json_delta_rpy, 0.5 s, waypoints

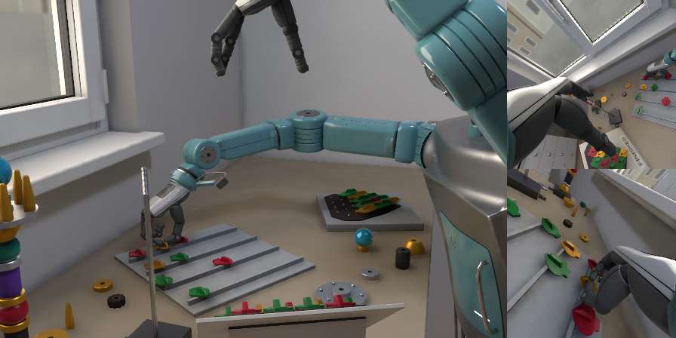R 758 -195 19, 4 11 -99, 85 52 9, 0, tips 18 35 106, 19 52 107, 6 44 74. L 561 87 416, 0 0 -100, -100 0 0, 96, tips 15 12 123, 21 -106 124, 4 -106 125. Base. Camera 618 846 464, -5 -96 -26, -100 6 -1

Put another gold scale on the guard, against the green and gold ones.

{"right": {"position": {"x": -7.1, "y": -4.0, "z": 32.9}, "rotation": {"roll": 0.0, "pitch": 0.0, "yaw": 1.6}, "thumb": {"thumb_x": 0.1, "thumb_y": 5.8, "thumb_z": -2.1}, "index": {"index_x": 0.9, "index_y": -5.3, "index_z": -2.1}, "middle": {"middle_x": 0.1, "middle_y": 0.1, "middle_z": -5.1}}}
